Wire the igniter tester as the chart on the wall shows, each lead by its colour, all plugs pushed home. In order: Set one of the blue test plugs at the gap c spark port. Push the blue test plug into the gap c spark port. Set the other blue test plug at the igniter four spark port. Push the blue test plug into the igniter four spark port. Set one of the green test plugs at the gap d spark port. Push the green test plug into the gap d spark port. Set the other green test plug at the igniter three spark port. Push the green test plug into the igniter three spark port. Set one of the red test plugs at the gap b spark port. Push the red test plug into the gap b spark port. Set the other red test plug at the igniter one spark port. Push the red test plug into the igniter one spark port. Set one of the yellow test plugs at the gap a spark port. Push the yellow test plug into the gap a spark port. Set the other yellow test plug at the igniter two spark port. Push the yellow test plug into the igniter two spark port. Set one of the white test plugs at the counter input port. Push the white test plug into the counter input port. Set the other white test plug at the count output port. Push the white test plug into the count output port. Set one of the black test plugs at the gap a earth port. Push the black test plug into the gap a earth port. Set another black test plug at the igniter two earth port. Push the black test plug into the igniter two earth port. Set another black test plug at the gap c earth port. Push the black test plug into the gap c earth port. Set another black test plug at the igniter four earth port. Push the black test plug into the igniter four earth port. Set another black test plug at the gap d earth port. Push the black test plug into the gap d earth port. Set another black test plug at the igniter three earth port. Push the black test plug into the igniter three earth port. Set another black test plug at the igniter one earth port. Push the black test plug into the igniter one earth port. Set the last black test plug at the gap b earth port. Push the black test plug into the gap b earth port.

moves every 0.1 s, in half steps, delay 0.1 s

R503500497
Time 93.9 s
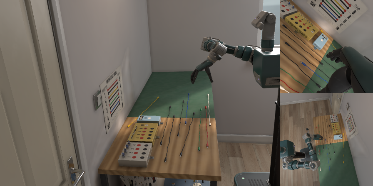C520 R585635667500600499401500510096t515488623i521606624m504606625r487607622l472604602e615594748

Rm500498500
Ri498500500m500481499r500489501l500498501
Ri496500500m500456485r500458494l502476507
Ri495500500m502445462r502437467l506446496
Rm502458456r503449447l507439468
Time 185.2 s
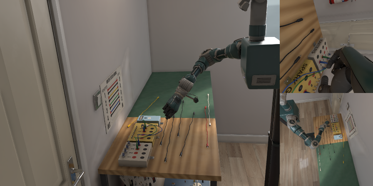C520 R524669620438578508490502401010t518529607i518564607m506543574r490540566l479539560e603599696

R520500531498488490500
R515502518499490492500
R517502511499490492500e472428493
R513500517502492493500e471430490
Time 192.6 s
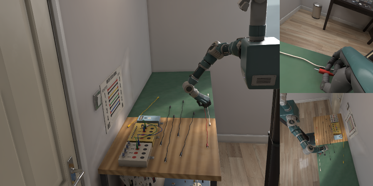C520 R600699718511595531593501464000t518535606i519555608m507544564r490541557l478541552e621595703

R473444467482510509500
R463442458479512512500t500504498m500500501r500501500l500500501
R451446450475516514500
R446452441471518515500t500505498
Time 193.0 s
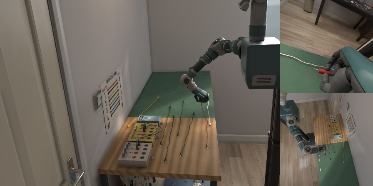C520 R591688708504599514589503454000t518535606i519555608m507544565r490542557l478541553e626590705

R443460438470520518500i501495497m500500499l500501499e496488501
R443466440468520518500t501506497i501494497r500501499
R444472442468520518500t501507497m500501498
R446476441468520518500t501508496i501493496
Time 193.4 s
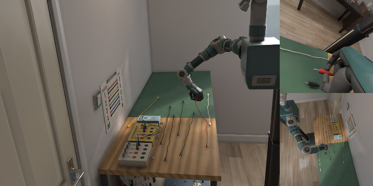C520 R578682695492599492581502442000t518535606i519555608m507545563r490543557l478542551e626588705

R449480442470520518500r500500499
R449482444475524518500
R450484446480528520500
R452486445482530522500
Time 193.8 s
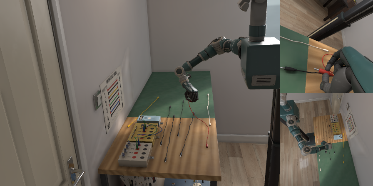C520 R567678685478595479571501430000t518535606i519555608m507545563r490543556l478542551e626589705

R453488447482530520500
R453488447482530520500e504500500
R453490447484532521500
R453490449487532522500
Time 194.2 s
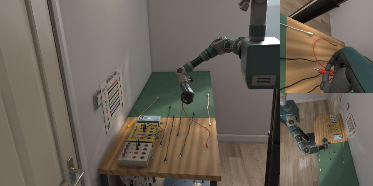C520 R555676673457587475551501414000t518535606i519555608m507545563r490543556l478542551e628589705

R453492449489534521500
R453492449491534522500
R453492449493534522500
R453494449493534522500
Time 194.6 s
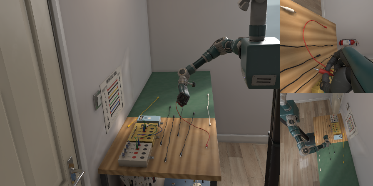C520 R544674664440578483529501404000t518535606i519555608m507545563r490543556l478542551e630591705

R453494447493534522500e509526497
R453494447495534521500e509534495
R453494447498534522500e502536493
R448494447499536522500e488532492
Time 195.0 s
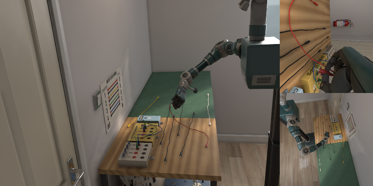C520 R533672654426567497504501400000t518535606i519555608m507545563r490543556l478542551e631596704

R448496447501536521500
R446494446501536521500
R444494442501534521500
R442494443503534520500
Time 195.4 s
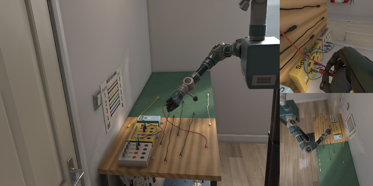C520 R522672646420558515482500402000t518535606i519555608m507545563r490543556l478542551e620599702

R441496445507536519500e413516468
R439498446506538517500
R437500445506538517500
R432502444508536516500
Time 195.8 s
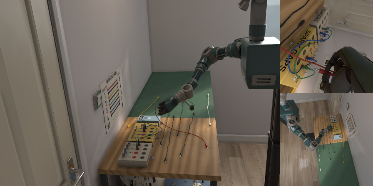C520 R507671635421546541454500411000t518535606i519555608m507545563r490543556l478542551e602604694

R428502444508536516500
R423504443508536516500
R424510445508534516500
R428514450507530514500
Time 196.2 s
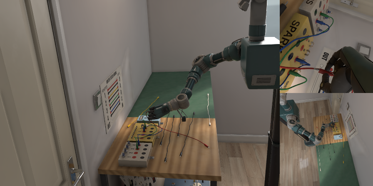C520 R491673625429535562434499425000t518535606i519555608m507545563r490543556l478542551e584615676

R443522462503522509500
R462530473502514506500
R480534486501508504500
R493530494t500507497i501494497
